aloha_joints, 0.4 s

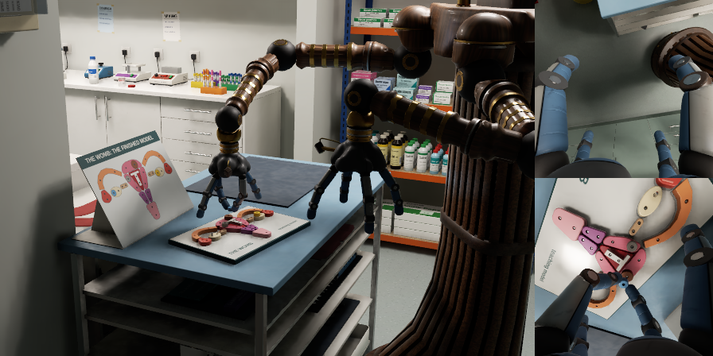R joints 28 92 -113 89 94 -67 114, 722 -103 78, -1 0 -100, 58 -81 -1, 15, tips 0 -18 179, 126 0 172, 0 17 178, -126 0 172. L joints 86 78 -83 131 85 -103 132, 479 432 234, 0 0 -100, -2 -100 0, 195, tips 0 110 179, 110 0 179, 0 -110 179, -110 0 179. Torso joints 402. Base. Camera 964 1904 774, -17 -94 -29, -98 17 1
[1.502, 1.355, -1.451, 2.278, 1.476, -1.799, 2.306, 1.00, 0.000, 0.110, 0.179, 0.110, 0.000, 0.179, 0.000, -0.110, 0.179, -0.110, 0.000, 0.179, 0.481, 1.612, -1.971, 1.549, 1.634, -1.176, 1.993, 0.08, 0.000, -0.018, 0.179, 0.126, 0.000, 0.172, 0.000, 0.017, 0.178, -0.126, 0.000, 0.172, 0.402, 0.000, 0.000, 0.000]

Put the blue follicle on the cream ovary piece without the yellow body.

[1.503, 1.353, -1.455, 2.280, 1.472, -1.797, 2.306, 1.00, 0.000, 0.110, 0.179, 0.110, 0.000, 0.179, 0.000, -0.110, 0.179, -0.110, 0.000, 0.179, 0.231, 1.549, -1.931, 1.233, 1.673, -1.223, 2.021, 0.00, 0.000, -0.014, 0.177, 0.126, 0.000, 0.172, 0.000, 0.011, 0.176, -0.126, 0.000, 0.172, 0.404, 0.000, 0.000, 0.000]
